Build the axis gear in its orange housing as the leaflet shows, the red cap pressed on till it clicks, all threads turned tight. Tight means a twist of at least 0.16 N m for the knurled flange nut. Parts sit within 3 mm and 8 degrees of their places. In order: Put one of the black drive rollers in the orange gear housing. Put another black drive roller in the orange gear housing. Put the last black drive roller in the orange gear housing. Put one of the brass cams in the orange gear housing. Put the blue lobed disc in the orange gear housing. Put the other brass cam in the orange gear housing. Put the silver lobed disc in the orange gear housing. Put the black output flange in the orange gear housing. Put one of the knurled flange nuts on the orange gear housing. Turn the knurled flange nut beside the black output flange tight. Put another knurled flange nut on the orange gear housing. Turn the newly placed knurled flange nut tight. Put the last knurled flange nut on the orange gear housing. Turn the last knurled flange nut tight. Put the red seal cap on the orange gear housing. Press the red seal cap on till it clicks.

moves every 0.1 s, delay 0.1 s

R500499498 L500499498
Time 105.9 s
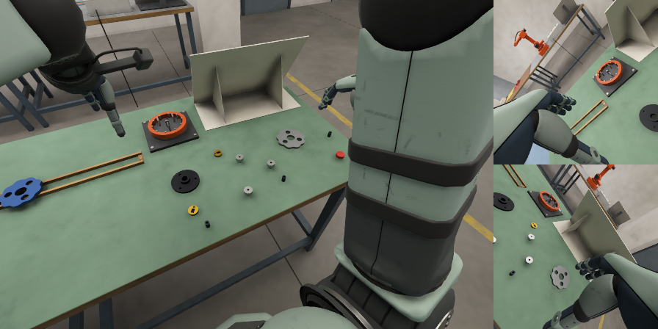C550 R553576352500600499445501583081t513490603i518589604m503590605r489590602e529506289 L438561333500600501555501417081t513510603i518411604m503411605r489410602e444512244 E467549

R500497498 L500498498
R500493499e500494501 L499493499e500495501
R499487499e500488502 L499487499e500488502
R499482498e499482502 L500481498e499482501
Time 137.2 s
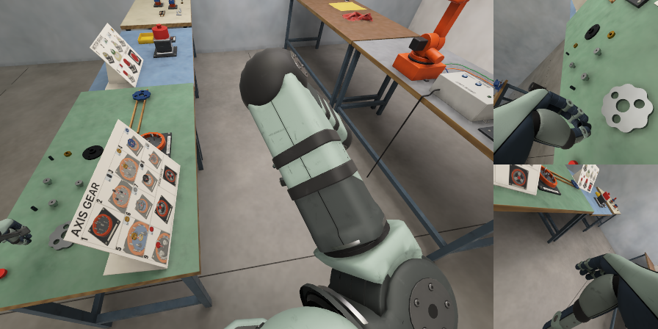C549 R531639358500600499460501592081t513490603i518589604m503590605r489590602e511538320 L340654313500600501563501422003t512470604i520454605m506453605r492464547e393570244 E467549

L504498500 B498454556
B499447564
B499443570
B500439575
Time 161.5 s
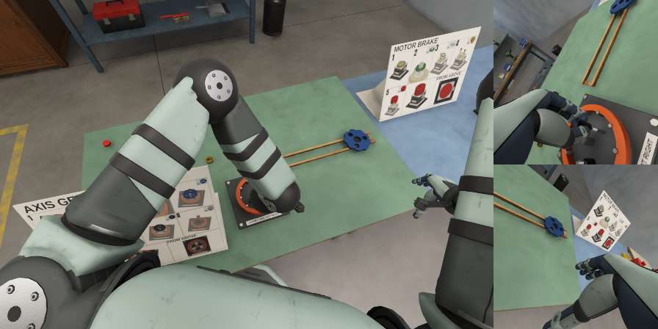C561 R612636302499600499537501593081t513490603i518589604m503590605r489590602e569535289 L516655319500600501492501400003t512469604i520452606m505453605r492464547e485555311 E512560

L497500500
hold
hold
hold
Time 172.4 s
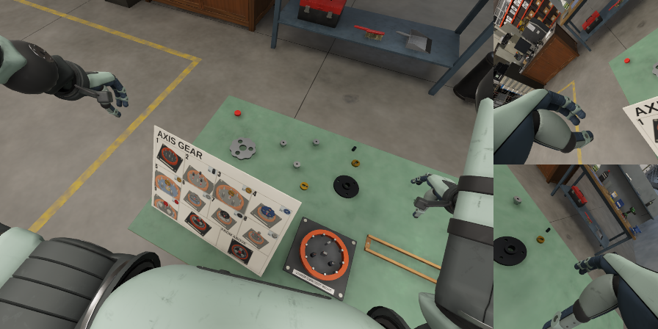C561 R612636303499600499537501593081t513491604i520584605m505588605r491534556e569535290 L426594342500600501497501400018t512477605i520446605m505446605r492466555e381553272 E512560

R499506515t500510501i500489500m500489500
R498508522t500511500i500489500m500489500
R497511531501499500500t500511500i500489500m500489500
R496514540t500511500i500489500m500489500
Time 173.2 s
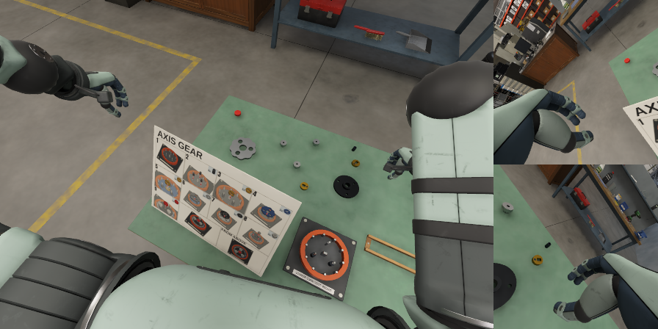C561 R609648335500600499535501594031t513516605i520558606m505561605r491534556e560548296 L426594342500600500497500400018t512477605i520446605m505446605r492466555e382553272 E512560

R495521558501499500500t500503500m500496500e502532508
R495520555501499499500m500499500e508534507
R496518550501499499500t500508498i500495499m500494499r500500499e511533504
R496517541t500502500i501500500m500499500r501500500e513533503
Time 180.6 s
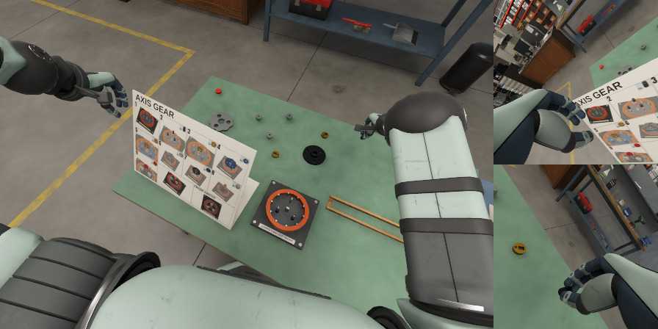C561 R601651365500600500528500596005t513529604i520547605m506547605r492536549e561559299 L426594342500600500497500400018t512477605i520446605m505446605r492466555e381554272 E512560

R473499476500486500500e488486498
R467499471500483500500e494480496
R462499467500481500500e500476494
R460499465500479500500t499506498i500498500e505475492
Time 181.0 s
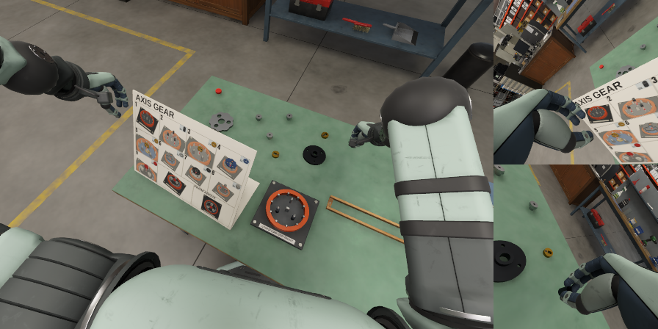C561 R587650353501600500504500600005t513529604i520547605m506547605r492536549e556550297 L426594342500600500497500400018t512477605i520446605m505446605r492466555e382554272 E512560

R458499464500478501500e503479493
R459499464500478501500t499507498i500497499e502483494
R458499465500479500500m499496499r500500499e500486494
R459499465500479500500t500507498e501487494
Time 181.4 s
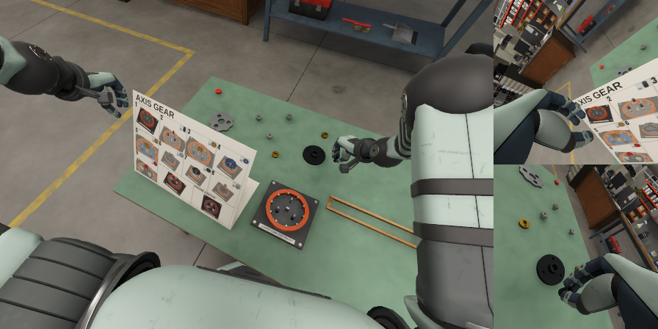C561 R571650340500600501477499597004t513530604i520547605m506547605r492536549e557543295 L426594342500600500497501400018t512477605i520446605m505446605r492466555e381554272 E512560

R458499464499478500500e501489495
R459499465499478500500e503490495
R459500465500479500500e501492496
R460499465500479500500e496495497
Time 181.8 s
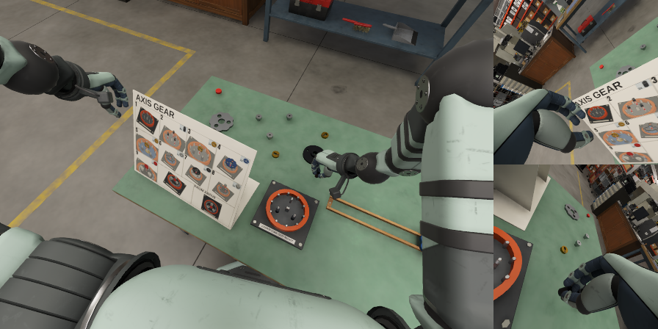C561 R551649324500600500445500584004t512530604i520547605m505547606r492536548e557537292 L426594342500600500497500400018t512477605i520446605m505446605r492466555e382553272 E512560

R463500468500481500500e498496498
R468502473499484500500e500499499
R478506481499489501500e500504503
R488509488500493501500
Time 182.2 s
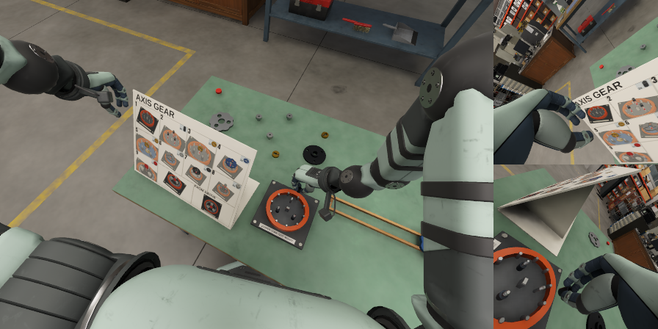C561 R539650314500600500428500570004t512530604i520547605m505547606r492536548e557535291 L426594342500600500497501400018t512477605i520446605m505446605r492466555e382553272 E512560

R495507494
R499502497500499500500
hold
R501499499
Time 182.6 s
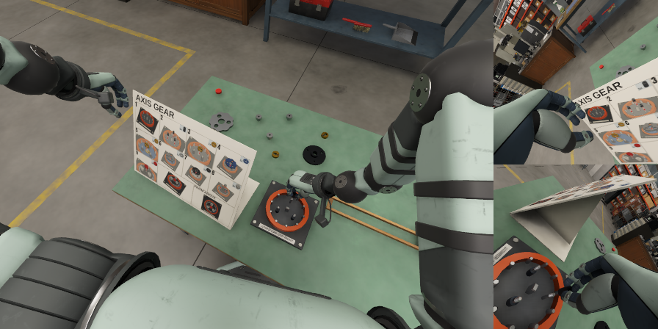C561 R536652312500600500425500566004t512530604i520547605m505547606r492536548e556538293 L426594342500600500497500400018t512477605i520446605m505446605r492466555e382554272 E512560

R501500499
R501504500i499497499m500495497r500501499
R501508500
R501510500
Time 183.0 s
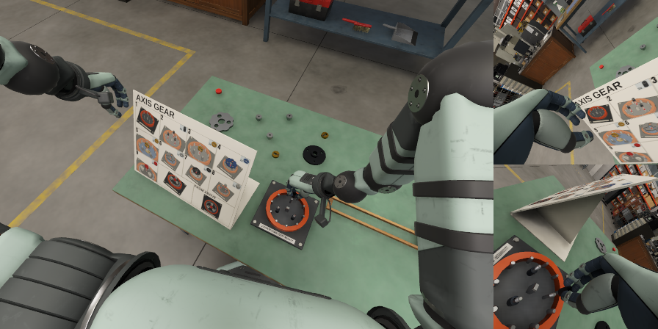C561 R536654312500600500425500567004t513530604i520547605m505546605r492536547e556540294 L426594342500600501497501400018t512477605i520446605m505446605r492466555e382554272 E512560

R500510499
R500508499
R500506499
R501505499
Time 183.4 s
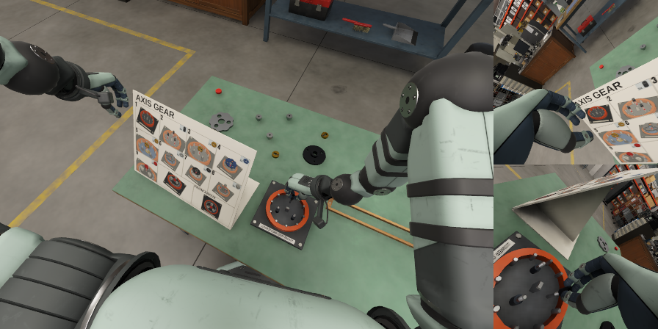C561 R536658312500600500425500566004t513530604i520547605m505546605r492537547e557543295 L426594342500600500497500400018t512477605i520446605m505446605r492466555e382554272 E512560

R501505499
hold
hold
hold
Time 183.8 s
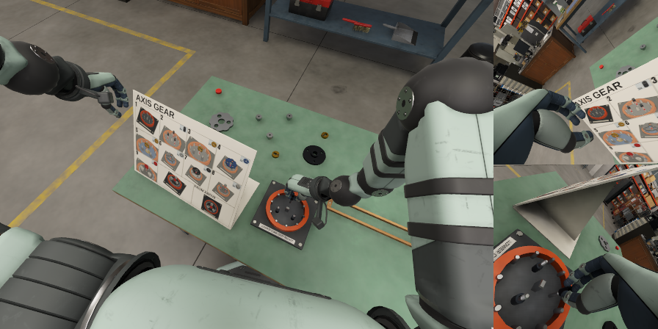C561 R536659313500600500425500567004t513530604i520547605m505546605r492537547e557545296 L426594342500600500497500400018t512477605i520446605m505446605r492466555e382554272 E512560

R501505499
R501512498
R501516499
R501516499
R500513499
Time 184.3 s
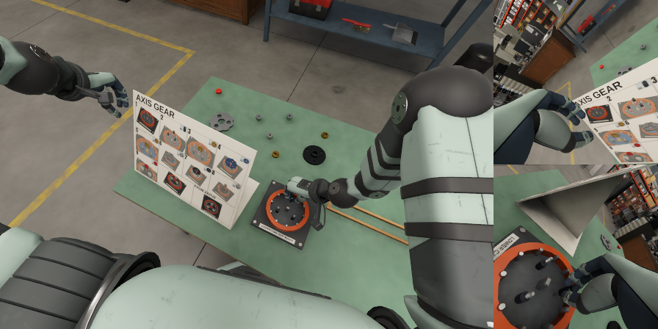C561 R536664312500600500425500566004t513530604i520547605m505546605r492537547e558550297 L426594342500600501497501400018t512477605i520446605m505446605r492466555e382554272 E512560

R500510499
R501505499
R501502499
hold
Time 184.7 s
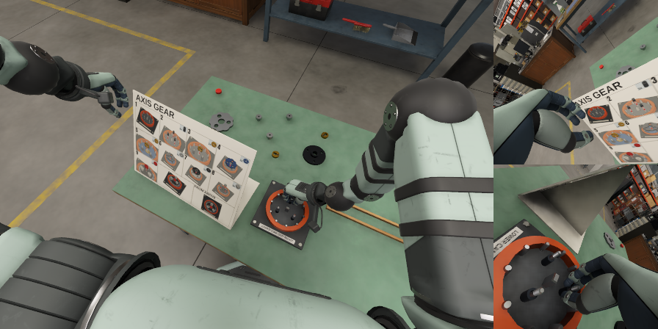C561 R536668313500600500425500567004t513530604i520546605m505546605r492537547e558553298 L426594342500600501497501400018t512477605i520446605m505446605r492466555e382554272 E512560

hold
Rt500504499i500499500m500498500
Rt500501500i500500501m500500501
Rt500499500i500501500m500501500
hold
Rt500499499i500501499m500502499
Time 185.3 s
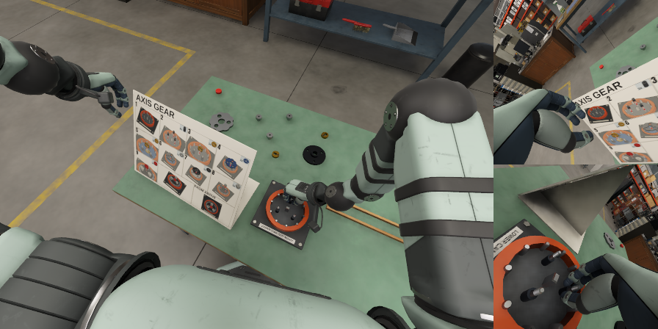C561 R536668313500600500425500567006t513528604i520547606m505546605r492537547e559553298 L426594342500600501497501400018t512477605i520446605m505446605r492466555e382554272 E512560

Rt500499500i500502500
Rt500495500i500505500m500507500
Ri500506500m500509500r500499504
Rm500510501
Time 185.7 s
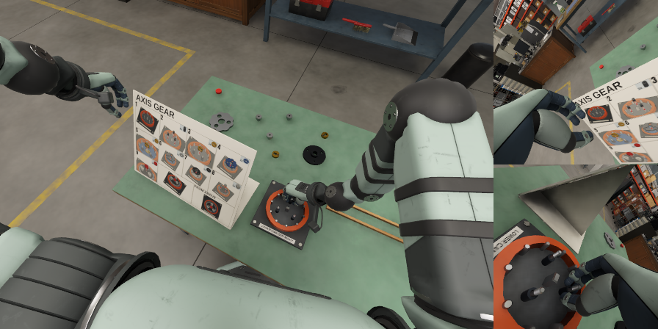C561 R536668313500600500425500567009t513527604i520549605m505548604r492537547e559553298 L426594342500600500497500400018t512477605i520446605m505446605r492466555e382553272 E512560

Rt500499500m500509501r500499504
R501497500m500508502r500499504
R501491500r500499504
R501483499
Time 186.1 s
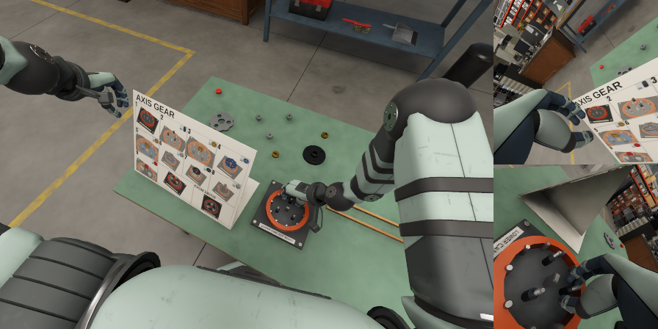C561 R536668312500600500425500566020t513523604i520554605m505557605r492535551e559553298 L426594342500600501497501400018t512477605i520446605m505446605r492466555e382554272 E512560

R500477499m500501501r500499502
R500474498m500497500
R500474498m500495500
R501480498
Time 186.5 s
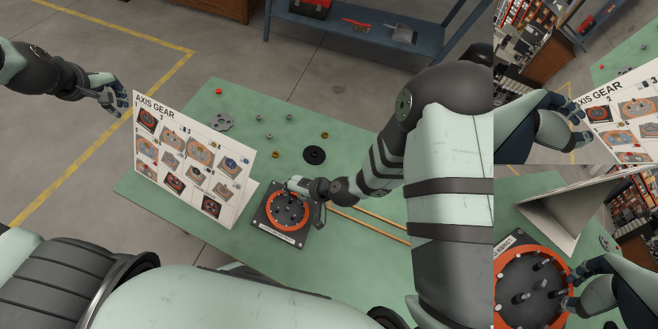C561 R536658312500600500425500567020t513524604i520554605m505558606r492534555e557542294 L426594342500600500497500400018t512477605i520446605m505446605r492466555e382554272 E512560

R501490499
R501497499
hold
hold
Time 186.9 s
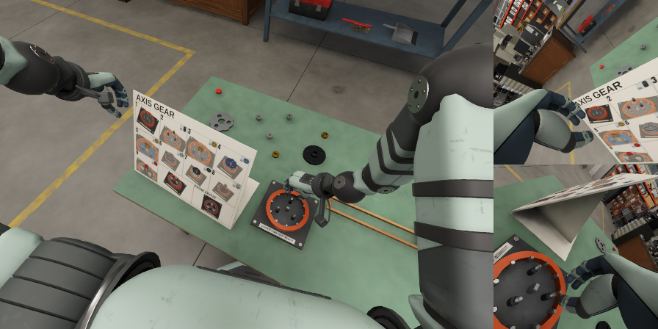C561 R536654313500600500425500567018t513524604i520554605m505555606r492534555e557539293 L426594342500600500497501400018t512477605i520446605m505446605r492466555e382553272 E512560

Rt500499501i500502501m500499499
Rt500492502i499511503m500493495
Rt500480502i497523502m499483480
Rt500472499i494529498m500482466
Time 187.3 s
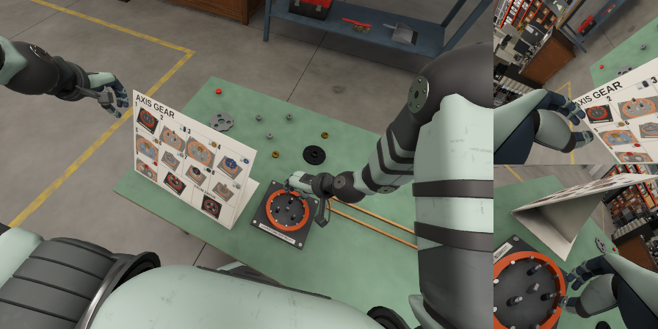C561 R536654312500600500425500567027t513516606i519565608m505547599r492534555e557539293 L426594342500600500497501400018t512477605i520446605m505446605r492466555e382554272 E512560

Rt500473497i495524496m500489467
Ri495514497m501498480
Rm501500491
Rm500500496
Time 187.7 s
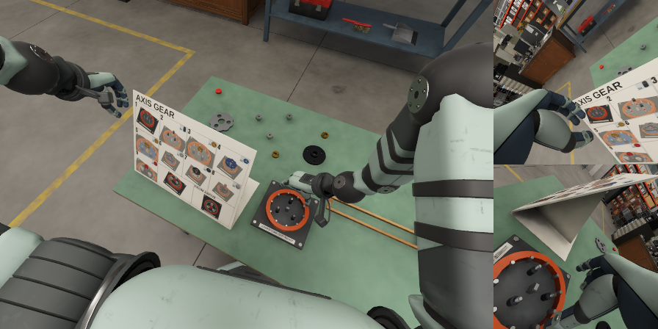C561 R536654312500600500425500567059t513491604i514589604m505536567r492534555e557539293 L426594342500600500497501400018t512477605i520446605m505446605r492466555e382554272 E512560

Rm500500496
hold
hold
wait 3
R500499508500499500500t500505501i500499500
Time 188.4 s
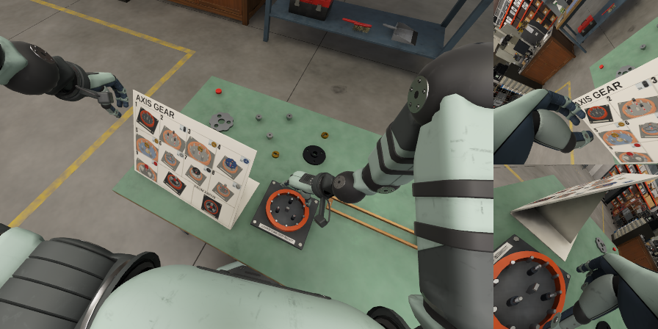C561 R536654312500600500425500567060t513489603i513587605m505536563r492534555e557539293 L426594342500600500497500400018t512477605i520446605m505446605r492466555e382554272 E512560

R498499518500497500500t500509501i500495501
R496500530500495500500t500512501i500492500e500505502
R495501539500493500500t500512501i500492500e507509503
R494503551500492500500t500511500i500493499
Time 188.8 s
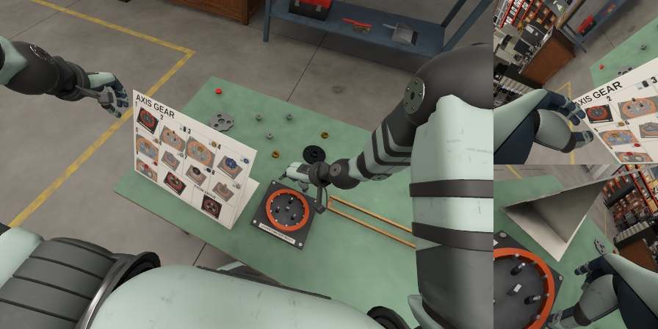C561 R535654324500600500421500561043t513501605i513577606m505536563r492534555e557541294 L426594342500600500497501400018t512477605i520446605m505446605r492466555e382553272 E512560

R493505559501490500500t500511500i500493499
R492510561501490500500t500505500i500491500
R492513559500490500500t500504500i500495500
R493515554500491500500t500503500i500495500
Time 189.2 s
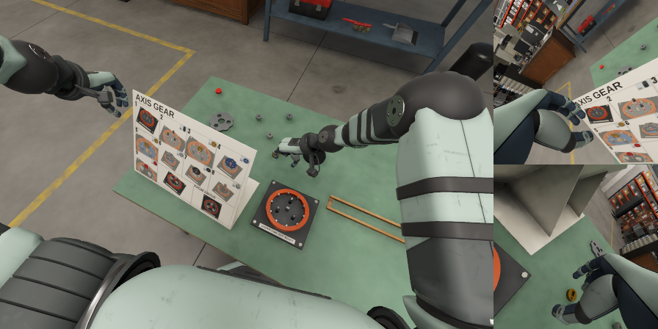C561 R531658349500600499413501549030t513510605i513568605m505536563r492534555e558555298 L426594342500600501497501400018t512477605i520446605m505446605r492466555e382553272 E512560

R494515546501492500500i500497500e511560506
R496515532502495501500t500499500i500499500
R499514519502498501500t500504500i500495500m500500499
R500509507501499500500t500501500i500499500m500501500
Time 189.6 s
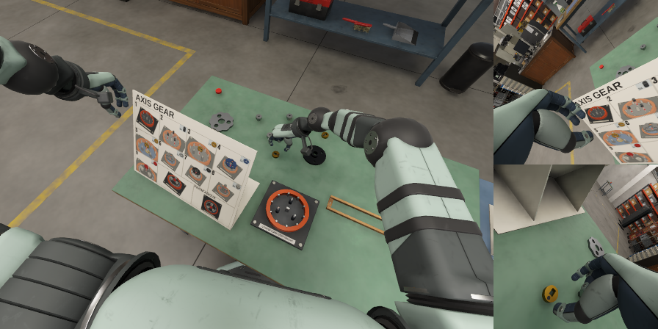C561 R529665363500600499409500542027t513512605i513566605m505536562r492534555e561577299 L426594342500600500497500400018t512477605i520446605m505446605r492466555e381553272 E512560

Rt500502500i500497500m500501500
Ri500501500m500500501
hold
hold
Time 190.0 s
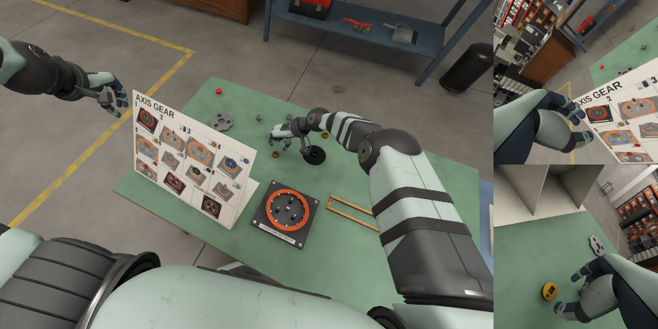C561 R529666364500600500409500542024t513513605i513564605m505537563r492534555e561579299 L426594342500600501497501400018t512477605i520446605m505446605r492466555e382554272 E512560

R501499499
R500503497m500500499
R498510494
R497516493
R498518494
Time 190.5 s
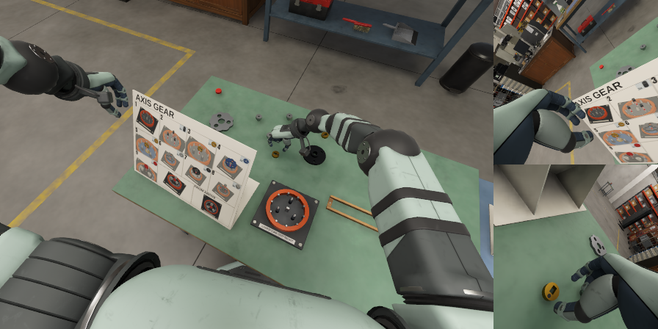C561 R529669363500600500409500542025t513514605i513565605m505537562r492534555e560582299 L426594342500600500497500400018t512477605i520446605m505446605r492466555e382553272 E512560

R499516496
R500514497
R501509498
hold
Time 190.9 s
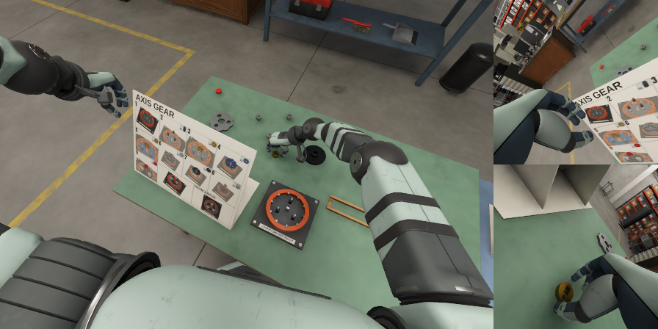C561 R528676362500600500409500542025t513514605i513565605m505537562r492534555e560589298 L426594342500600500497500400018t512477605i520446605m505446605r492466555e382553272 E512560

hold
hold
R501500498t500502500i500498500
Rt500505500i500495500
hold
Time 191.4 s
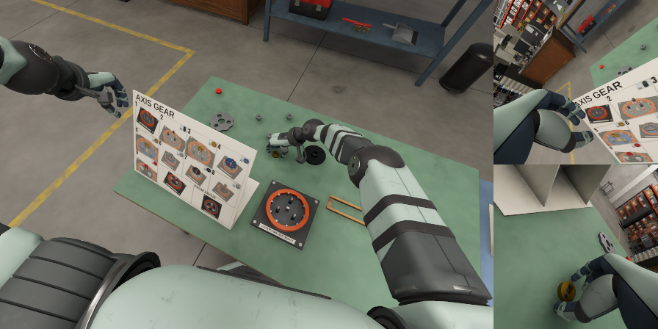C561 R528676363500600500409500542024t513514605i513565605m505537562r492534555e560589298 L426594342500600501497501400018t512477605i520446605m505446605r492466555e382553272 E512560

Rt500505500i500495500
Rt500505500i500495500
Rt500505500i500494500
Rt500505500i500494500
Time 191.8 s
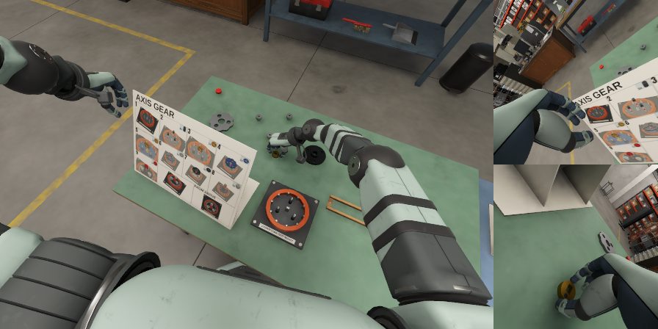C561 R528676363500600500409500542016t513519605i513559606m505537562r492534555e560589298 L426594342500600501497501400018t512477605i520446605m505446605r492466555e382553272 E512560

Rt500506500i500494500
Rt500502499i500497499
Rt500506498i501493498
Rt500510497i501489497m500500497r500500498
Rt501513497i502487497
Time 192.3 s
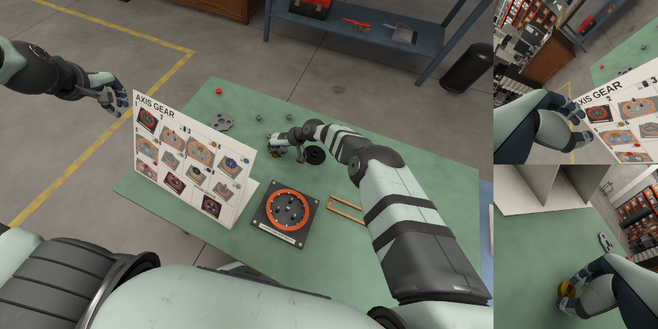C561 R528676363500600500409500542014t513520605i513557606m505537562r492534555e560589298 L426594342500600501497501400018t512477605i520446605m505446605r492466555e382553272 E512560

R501499498t501512497r500500497
R501493498m500500497
R501484497r500500498
R501472494i501488496m500500497r500500498
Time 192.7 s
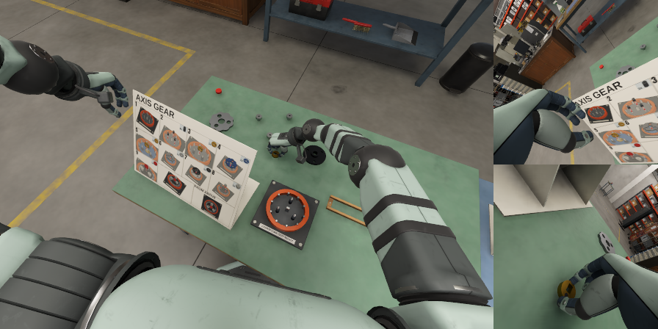C561 R528676362500600500409500542013t513521604i513557606m505537559r492534552e560588298 L426594342500600500497500400018t512477605i520446605m505446605r492466555e382553272 E512560

R501466486
R502467472m500500497r500500498
R504471459500501500500
R505476450m500500498r500501498
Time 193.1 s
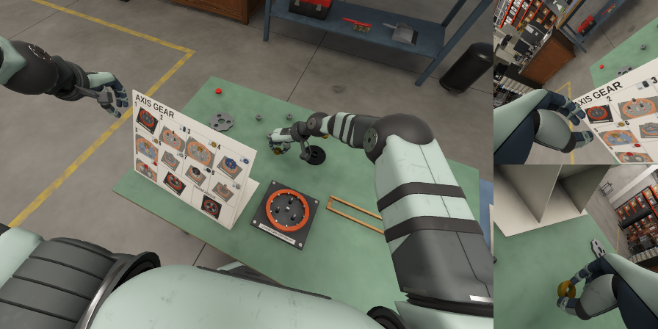C561 R529662355500600500409500542013t513521604i513556605m505537555r492534550e559561299 L426594342500600500497500400018t512477605i520446605m505446605r492466555e382553272 E512560

R505481446
R505487444499500500500m500501499r500501498
R506491444
R506495444499501500500
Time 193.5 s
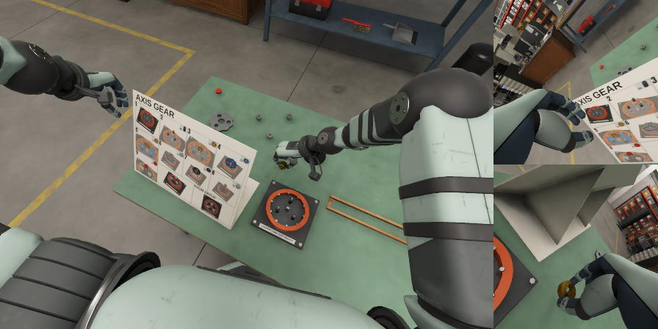C561 R531655333500600501410500543013t513521604i513556605m505537553r492535548e558544295 L426594342500600500497500400018t512477605i520446605m505446605r492466555e382553272 E512560

R505498444
R505501449r500501499
R504504455
R503509470
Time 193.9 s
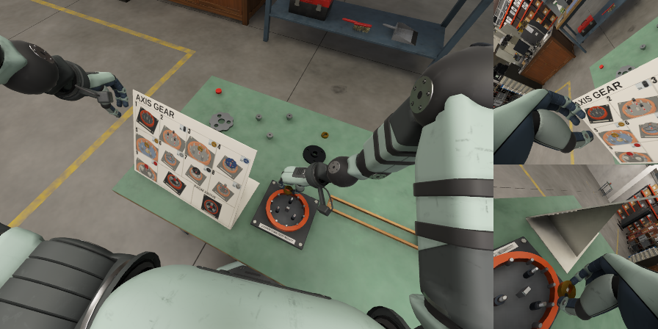C561 R532654314500600500410500544013t513521604i513556605m505538553r492535547e558540294 L426594342500600500497500400018t512477605i520446605m505446605r492466555e382553272 E512560

R502513483
R501510493
hold
hold
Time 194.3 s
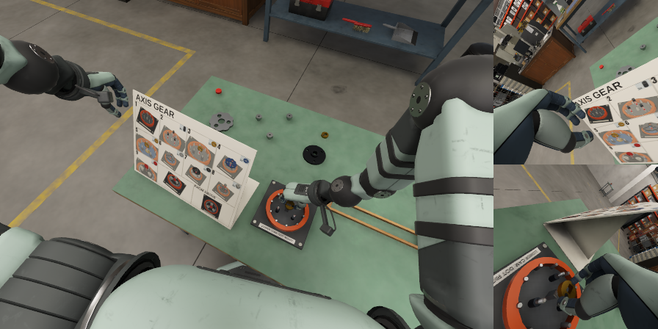C561 R533658305500600500410500544013t513521604i513556605m505538553r492536546e560544295 L426594342500600500497500400018t512477605i520446605m505446605r492466555e382553272 E512560

hold
R501503499
R502507499
R502510499
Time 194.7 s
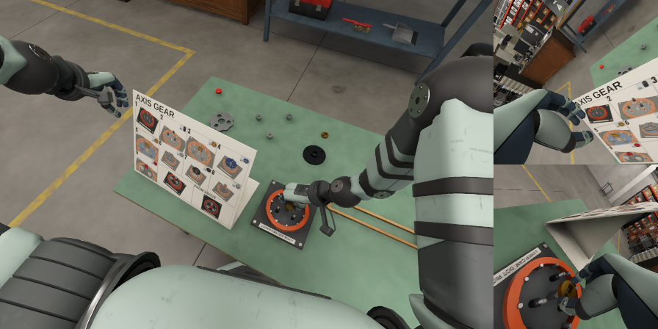C561 R533659306500600500410500544013t513521604i513556605m505538553r492536546e561545296 L426594342500600501497501400018t512477605i520446605m505446605r492466555e382553272 E512560

R501510499
R501508499
R501506499
R501505499
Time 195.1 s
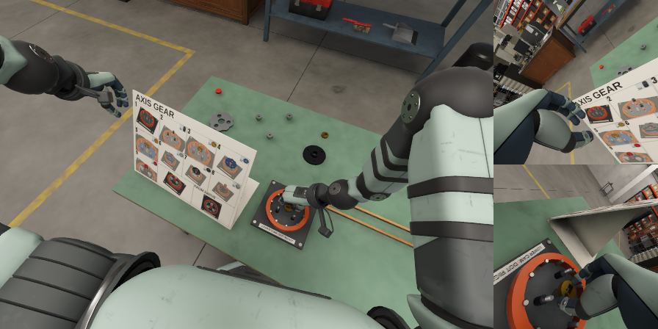C561 R533663305500600500410500544013t513521604i513556605m505538553r492536546e561548296 L426594342500600500497500400018t512477605i520446605m505446605r492466555e382553272 E512560

R500504499
R500502499
hold
hold
